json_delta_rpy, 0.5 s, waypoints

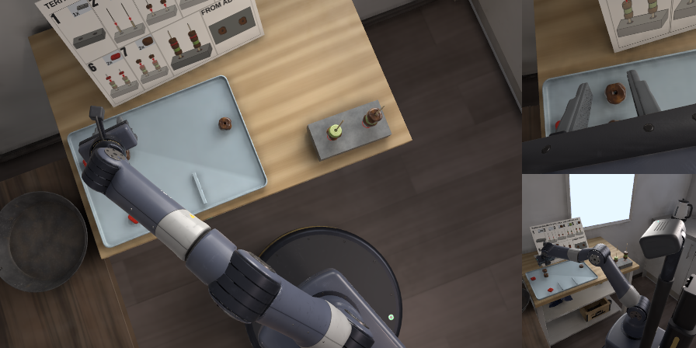R 766 82 897, 60 -16 -79, -25 -97 0, 44. Base. Camera 360 -41 1869, 10 -7 -99, -66 -75 -1

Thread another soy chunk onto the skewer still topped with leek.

{"arm": {"position": {"x": 0.2, "y": 0.8, "z": -54.0}}, "base": {"forward": 0.0, "left": 0.1, "turn_left": 0.0}}
